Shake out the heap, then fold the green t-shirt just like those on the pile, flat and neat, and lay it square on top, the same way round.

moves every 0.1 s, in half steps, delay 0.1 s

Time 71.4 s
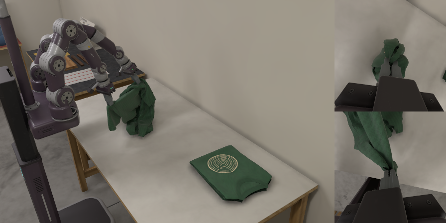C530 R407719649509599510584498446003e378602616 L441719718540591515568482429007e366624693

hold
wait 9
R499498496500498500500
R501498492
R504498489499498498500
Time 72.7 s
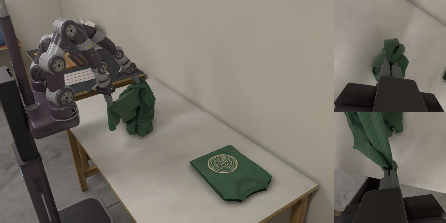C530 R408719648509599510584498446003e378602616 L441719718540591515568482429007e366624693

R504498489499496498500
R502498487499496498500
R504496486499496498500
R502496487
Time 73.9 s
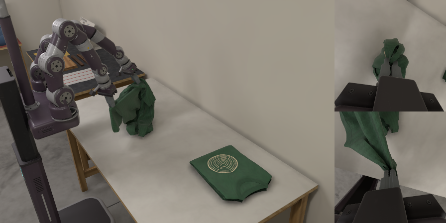C530 R411719642512599511588495453003e379601612 L441719718539591515568482429007e366624693

R504496486499496498500
R502498485
R501498486497498500500
R502498487497496500500
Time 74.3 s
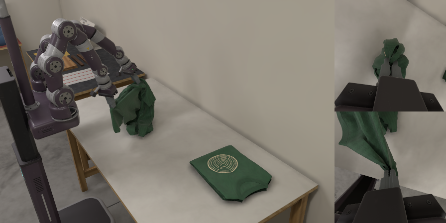C530 R412718639512599511589494455003e378601611 L441719718539591515568482429007e366624693

R502498487499496498500
R501498486
R502498485499498498500
R496498501500500500500 L497498500
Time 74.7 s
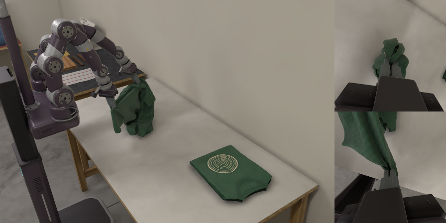C530 R414718637513599511590493457003e378601610 L441719718539591514568482429007e366624693

R492500507498500501500
hold
L500498503500500500500
R497498497
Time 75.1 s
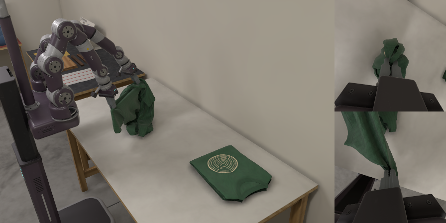C530 R413718638513599511590493457003e379601610 L441719718539591514568482429007e366624693

L498496501
hold
hold
hold
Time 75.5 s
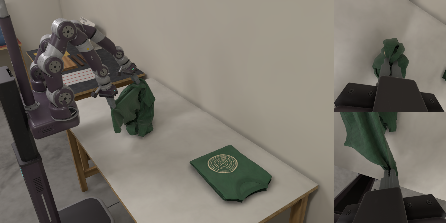C530 R413718638512599511590493457003e379601610 L441718718539591514568482429007e366624693

hold
hold
hold
hold
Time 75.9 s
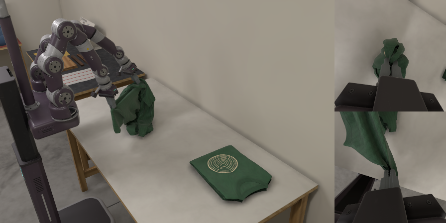C530 R413718638512599511590493457003e379601610 L441719718539591514568482429007e366624693

hold
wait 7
R497498497499498498500 B500500495
B500500484
R496498495498500501500 B500500471
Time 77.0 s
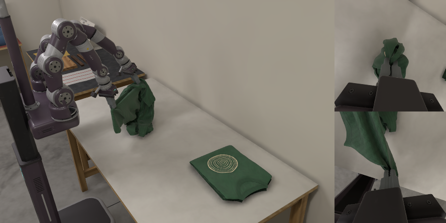C530 R413718637513599511590493457003e378601609 L442719717539591513567482428007e367624693

B500500459
B500500448
B500500438
B500500432
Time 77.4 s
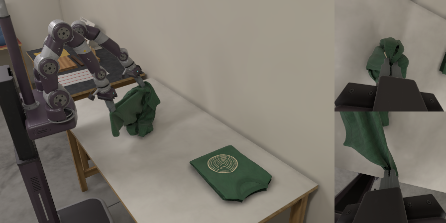C530 R413718625514599509583493445003e374601601 L453719700541591508557482420007e376624685

B500500427
B500500425
B500500425
B500500428
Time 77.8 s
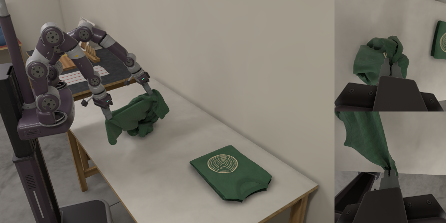C530 R410718605515599506569493428003e367601590 L465719669541591499538482409007e387624672

B500500433
B500500440
B500500450
B500500461
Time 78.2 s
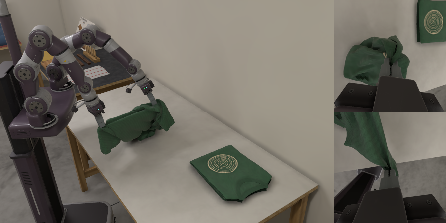C530 R404718587516599502552493415003e359601583 L471719639540591490518482403007e394624660

L500498503 B500500473
B500500486
hold
hold
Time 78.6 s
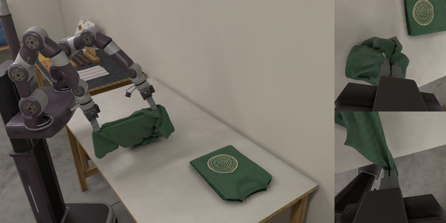C530 R401718583516599501548493412003e357601581 L471719631540591488512482402007e396624656

hold
hold
hold
R497498500500500500500 L497498500500500500500
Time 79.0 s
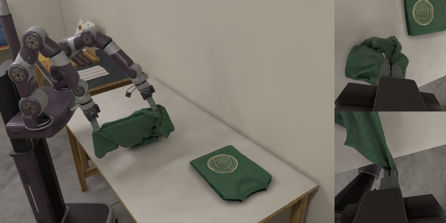C530 R401718584516599501548493412003e357601581 L471719631540591488513482402007e396624656

hold
hold
hold
hold
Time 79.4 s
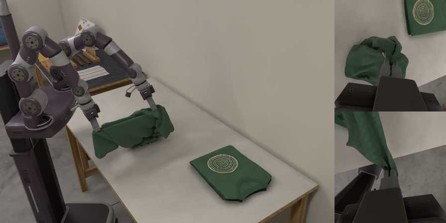C530 R401718584517599501548493413003e357601581 L471719631539591488513482403007e396624656

hold
hold
hold
hold
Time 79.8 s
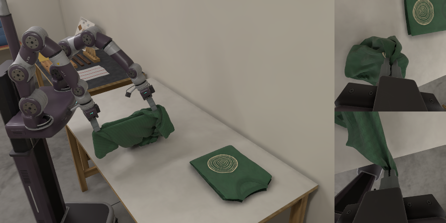C530 R401718584517599501548493413003e357601581 L471719631539591488513482403007e396624656

hold
hold
hold
hold
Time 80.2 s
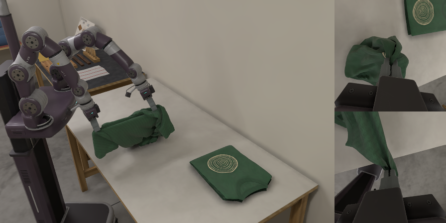C530 R401718584517599501548493413003e357601581 L471719631539591488513482403007e396624656

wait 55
R517516507498500501500 L519516507500498497500
R535536512500498503500 L539536514499494496500
R543544513498496504500 L549546516498494494500
R543544513 L547546515498494494500
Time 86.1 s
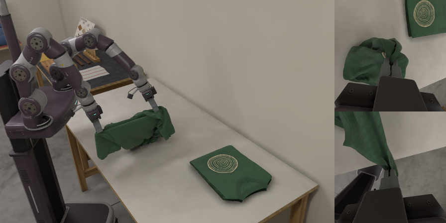C530 R406723585515599501549494413003e368605583 L476724632541591488515481403007e402631656

R537544512500498503500 L542546514498492494500
R533544511500496503500 L537546512498492491500
R531546508498496504500 L533548508498494491500
R528550505 L532552504498494494500
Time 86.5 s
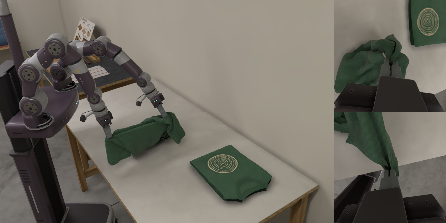C530 R416734588512599501552494415003e381614585 L486736635545589489520478405007e408642656

R524552500500498503500 L530556501498492494500
R517552496498496504500 L524558497498492491500
R511554491 L515558492
R505554488 L508558488500498497500
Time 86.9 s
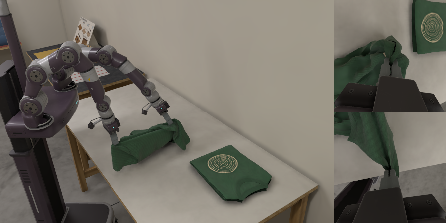C530 R421746587510599501554495416003e391623585 L492749634548587489524475406007e413654655

R501554486500500503500 L507560486
R501554486 L507562486500500500500
R501554486498500504500 L507562486
R500554484 L507560486500500500500
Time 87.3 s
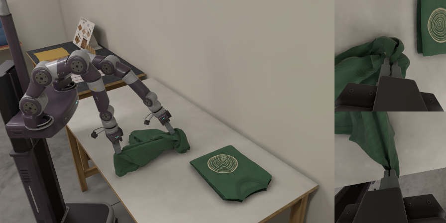C530 R422757585509600501554496416003e398634583 L493761631547588490524476406007e415668652

R497554484500500503500 L504560486
R497552484500500503500 L501560483
R496552483500500503500 L500560482502500499500
R493548482500502503500 L498556483501500502500
